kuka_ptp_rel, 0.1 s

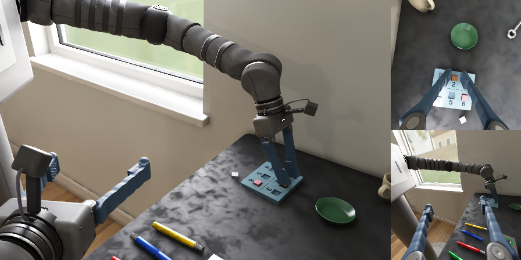R joints -1 41 19 115 -87 104 -94, 387 -249 259, 9 99 -13, 100 -9 3, 124. L joints 77 14 -91 56 -118 67 -13, 732 42 44, 31 -24 -92, -62 -78 0, 24. Camera 554 -656 553, -5 87 -49, 100 6 0

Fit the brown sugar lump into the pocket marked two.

L: PTP_REL {A1 0.08, A2 0.07, A3 -0.01, A4 0.12, A5 0.01, A6 0.07, A7 0.02}
